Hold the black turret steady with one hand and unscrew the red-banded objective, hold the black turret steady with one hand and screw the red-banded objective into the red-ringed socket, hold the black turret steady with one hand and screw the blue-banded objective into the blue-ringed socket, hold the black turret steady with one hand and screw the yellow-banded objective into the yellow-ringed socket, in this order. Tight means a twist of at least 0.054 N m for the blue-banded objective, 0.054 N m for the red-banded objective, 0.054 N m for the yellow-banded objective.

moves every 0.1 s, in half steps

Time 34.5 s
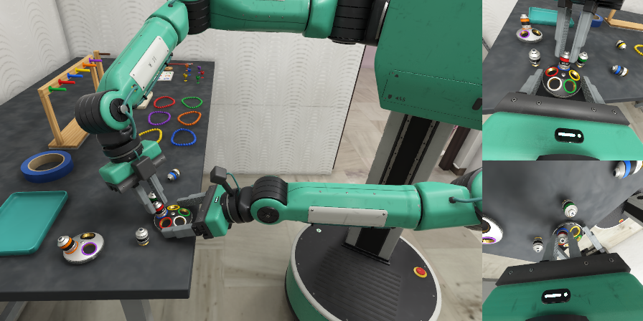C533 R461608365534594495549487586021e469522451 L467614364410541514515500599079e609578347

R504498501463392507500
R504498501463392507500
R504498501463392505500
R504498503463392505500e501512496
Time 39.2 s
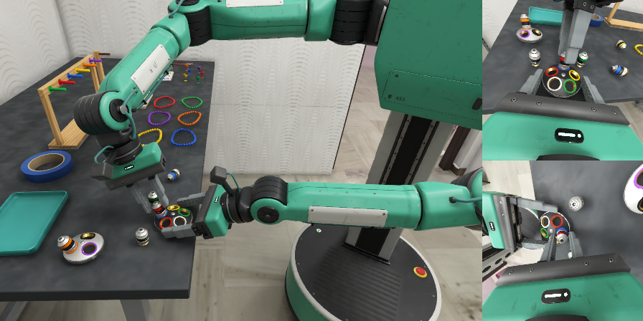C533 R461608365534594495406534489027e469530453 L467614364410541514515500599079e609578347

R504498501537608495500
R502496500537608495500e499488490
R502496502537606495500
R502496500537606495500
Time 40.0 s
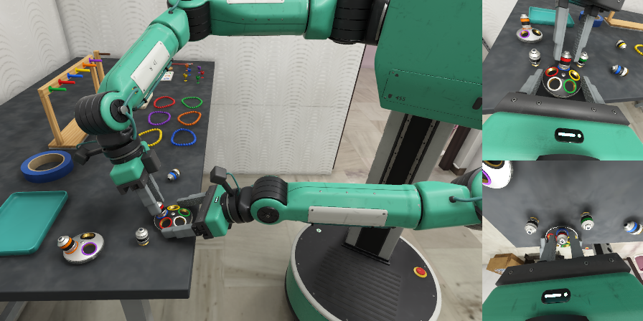C533 R461608365534594495500506600027e469527452 L467614364410541514515500599079e609577347

R502496502537606495500
R502496500539608495500
R504496501539608493500
R504496501537606493500
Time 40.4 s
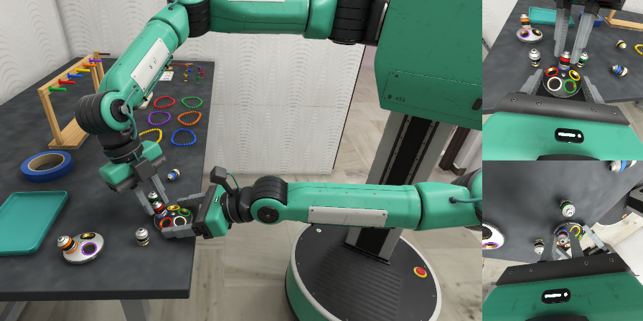C533 R461608365534594495569479569027e469524451 L467614364410541514515500599079e609578347

R502498502533594494500
R502498502527576495500e502490488
R502496500516546498500
hold
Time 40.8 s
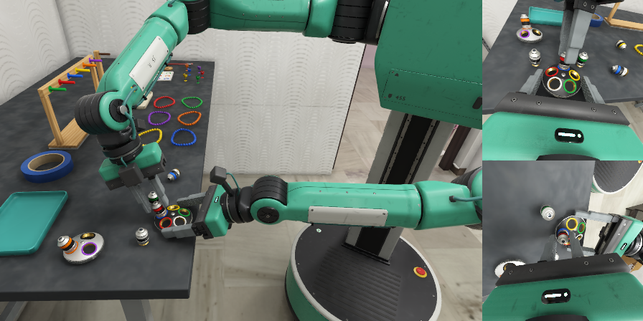C533 R461608365534594495593467518027e469522450 L467614364410541514515500599079e609577347

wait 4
R504498503
hold
hold
hold
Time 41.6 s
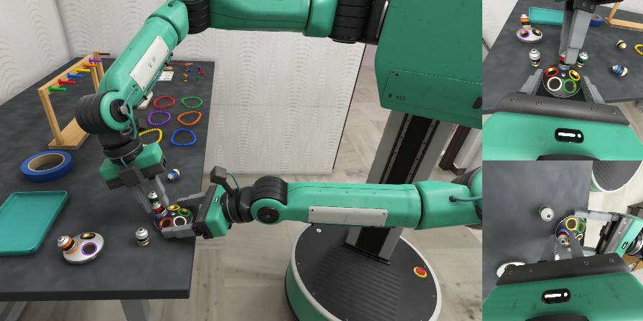C533 R461608365534594495593467517027e469522451 L467614364410541514515500599079e609577347

R502498500498496500486
R502498500494486501500
R502498500483450504500
R502498500471414506500
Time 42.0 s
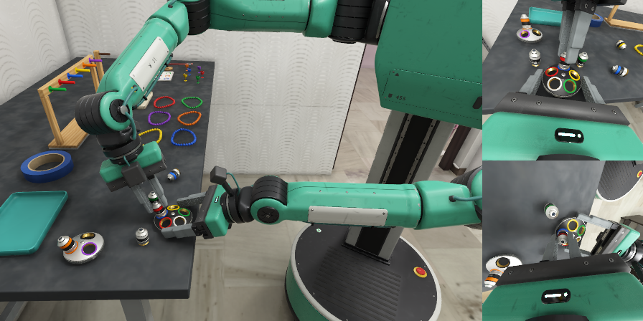C533 R461608365534594495589469533021e469523451 L467614364410541514515500599079e609577347

R502498500463396507500
R504498501461394507500
R504498503463394507500
R504498503463392507500e499508492
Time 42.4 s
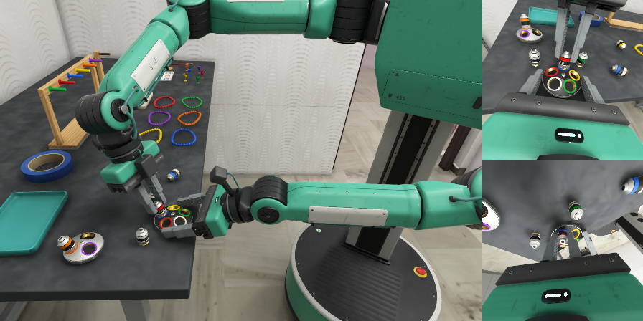C533 R461608365534594494531494595021e469526452 L467614364410541514515500599079e609577347

R504498503463392505500
R504498501463392507500
R504498503463392507500
R504498503463392507500
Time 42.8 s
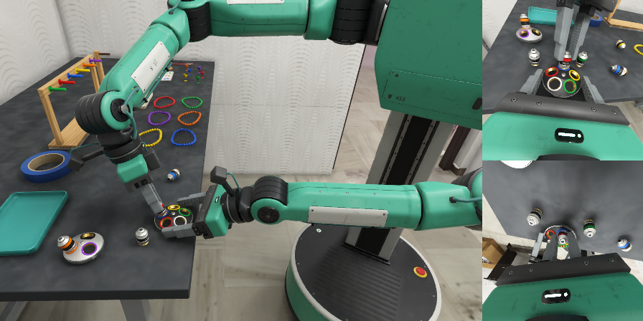C533 R461608365534594494455522587021e469527453 L467614364410541514516500599079e609577347

R504498503465392507500
R504500503465392507500e501510492
R502500502463392507500
R501500504463392507500
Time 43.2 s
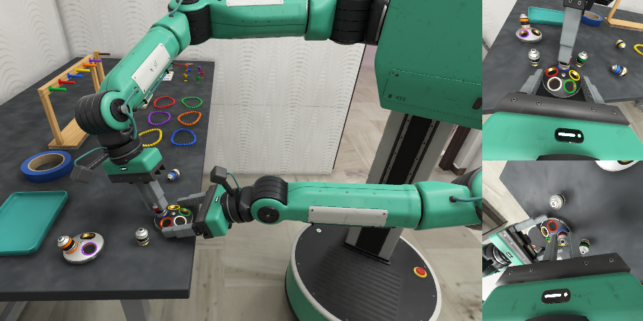C533 R461608365534594495411534532021e469529453 L467614364410541514516500599079e609577347

R501500504463394507500
R501500504463394507500e501508496
R501500504463392507500
R502500502462392509500
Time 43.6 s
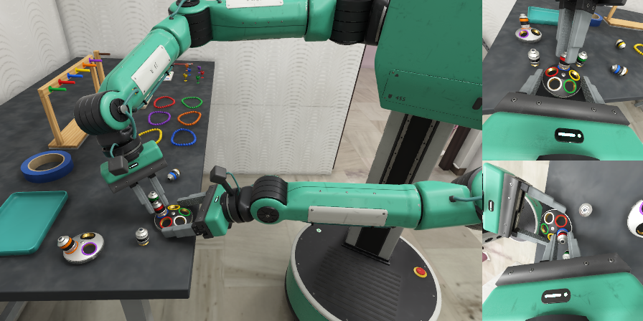C533 R461608365535594495422526442021e469531453 L467614364410541514516500599079e609577347

R500500502462394509500
R500500502463394507500e501506494
R500500502461394507500
R500502502460392509500
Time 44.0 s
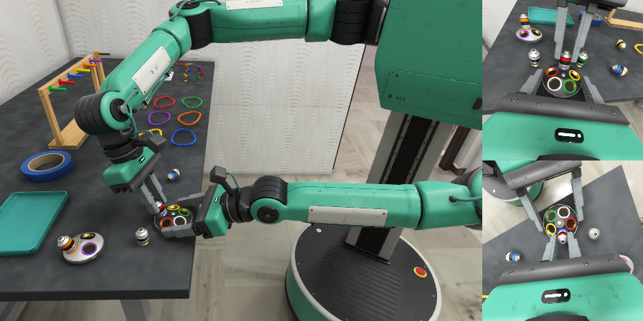C533 R461608365535594495486500401021e469532454 L467614364410541514516500599079e609577347

R500502502460392509500
R500502502463396507500
R500502502467408506500e501502496
R500502502473424507500
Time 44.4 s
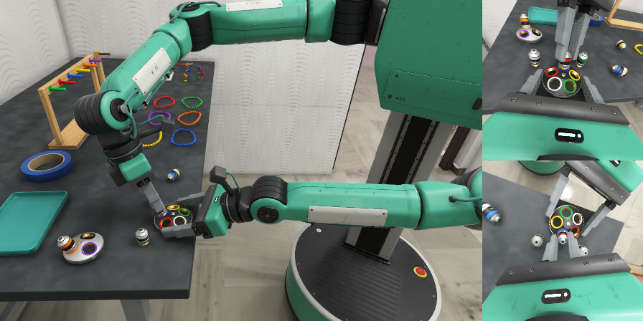C533 R461608365535594495554476419021e469534454 L467614364410541514515500599079e609577347

R502502500483454506500
hold
hold
hold
R502498500500500500500
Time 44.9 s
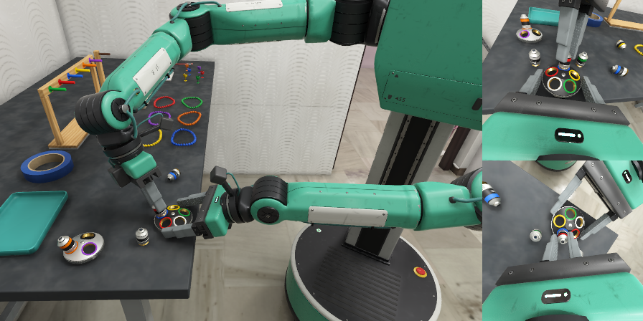C533 R461608365534594495565473429021e469534454 L467614364410541514515500599079e609578347

hold
hold
hold
R502496500500500500500
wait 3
R502498502502506500510
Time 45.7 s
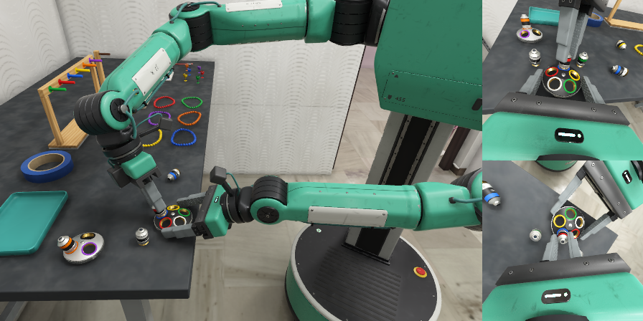C533 R461608365535594495565472429021e469534454 L467614364410541514515500599079e609578347

R502500502506516501506
R502500502518550498500
R502498500531586496500
R502498500537604495500
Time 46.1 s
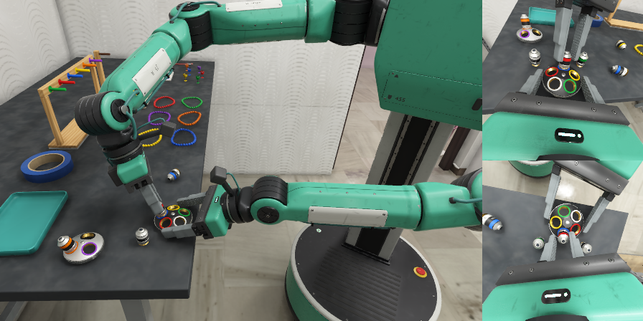C533 R461608365534594495527485405027e469534454 L467614364410541514515500599079e609578347

R502498500537606495500
R502498500537608495500e499490492
R502496500537608495500
R502496500537608495500
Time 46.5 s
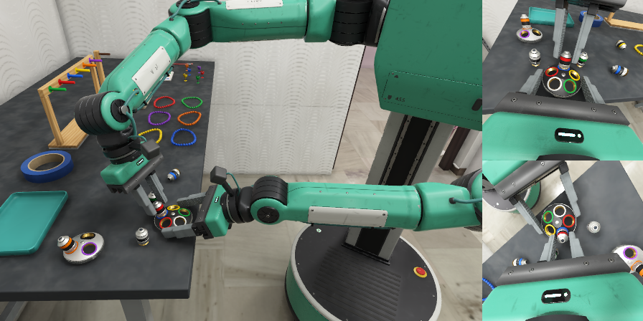C533 R461608365534594495452513413027e469532454 L467614364410541514515500599079e609578347

R504496501537606493500
R502496502537608493500
R502498502539608495500e499488490
R502498502539608495500
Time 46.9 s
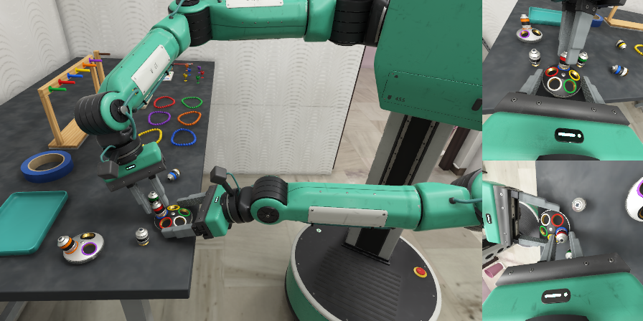C533 R461608365534594495408532479027e469530453 L467614364410541514515500599079e609578347

R504496501537606495500
R504498501537606495500
R502496500537608495500
R502496500537608493500
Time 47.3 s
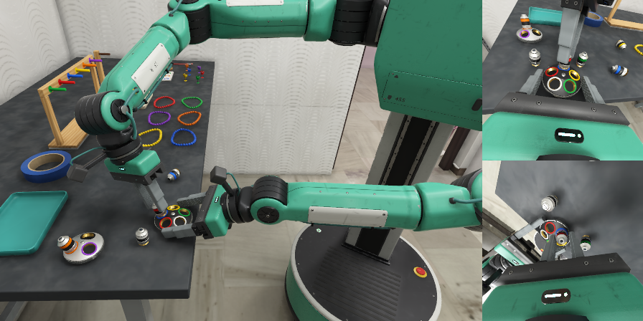C533 R461608365534594495424530558027e469529453 L467614364410541514515500599079e609578347

R502496500537608493500e500488488
R502498500539606495500
R504496501539606495500
R504498501537608495500
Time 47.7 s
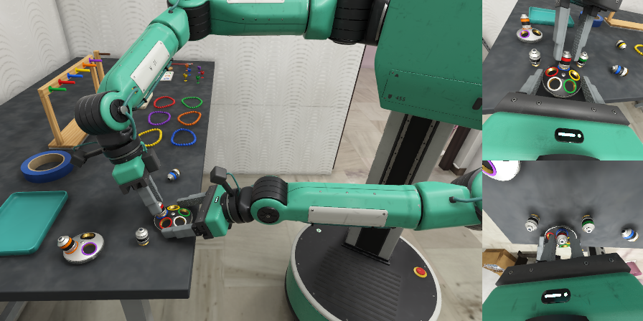C533 R461608365534594495490509599027e469526452 L467614364410541514515500599079e609577347

R502498502537608495500
R502496502537608493500
R504496501537606493500e500490488
R502496500539606493500
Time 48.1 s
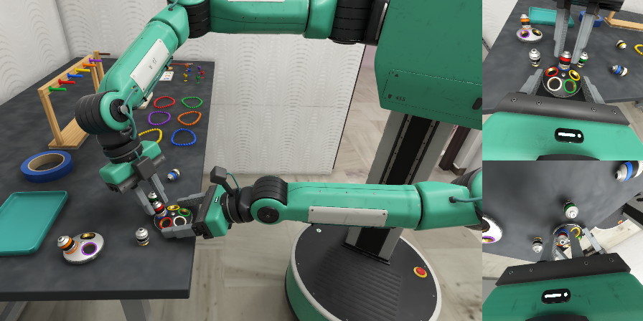C533 R461608365534594495562482576027e469525452 L467614364410541514515500599079e609577347

R502496500539606495500
R502498500533594496500
R504498503527576495500
R504498503517546496500
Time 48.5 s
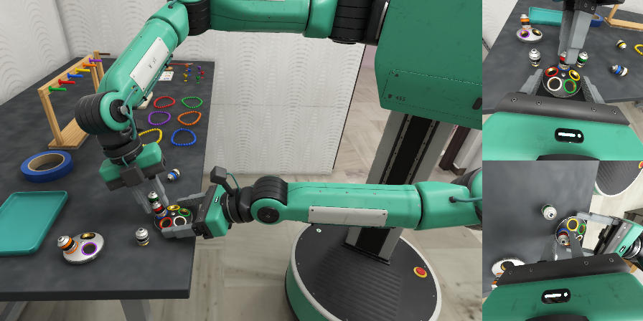C533 R461608365534594495592468520027e469523451 L467614364410541514515500599079e609577347

R502496500
Re501494490 Le496496499
hold
hold
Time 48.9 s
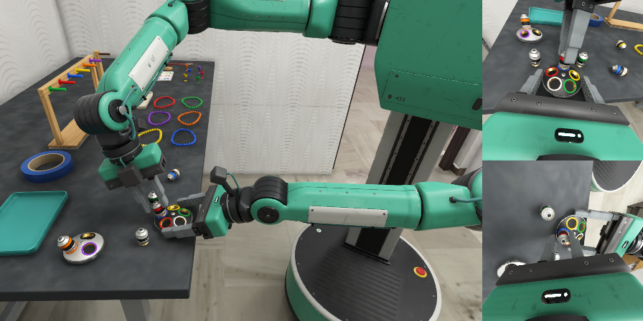C533 R461608365534594495593467517027e469522450 L467614364410541514515500599079e609577347

R504498503498496502486
R504498503494486501500
R502498502483450504500
R502498500471414506500
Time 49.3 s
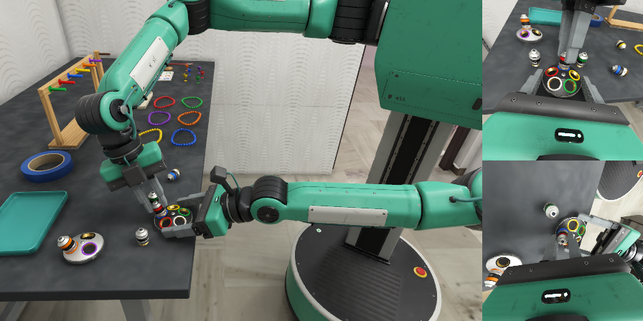C533 R461608365534594495586471542021e469522451 L467614364410541514515500599079e609577347

R502498500463396507500
R502498500463394505500
R502498502463394507500
R502498502463392507500e500508498
